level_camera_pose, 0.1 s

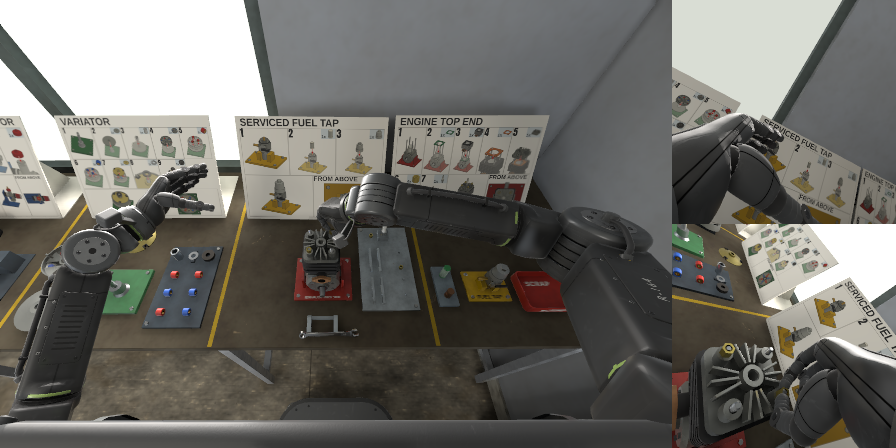R -8 496 351, 0 100 0, -68 0 73, 0, tips 13 30 91, 16 48 92, 6 38 53, -8 34 48, -18 34 43. L -255 378 376, 90 22 38, 35 17 -92, 81, tips 13 10 103, 18 -89 104, 3 -89 105, -11 -90 102, -24 -88 86. Base. Head 0 53. Camera 677, 0 80 60, 100 0 0
R498624338500600500432500573000t500500500i500500500m500500500r500500500l500500500 L436595344590522538535517408081t500500500i500500500m500500500r500500500l500500500 B500500500 E500500

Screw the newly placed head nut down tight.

R498624338500600500445500583001t505523483i505477481
